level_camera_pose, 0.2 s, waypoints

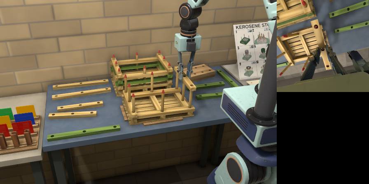R 199 562 1094, 0 100 0, 98 0 22, 23. Base. Camera 726, 0 51 86, 100 1 0
R550640524500600500598500522023 B500500500

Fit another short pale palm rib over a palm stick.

R550646524500600500598500522001
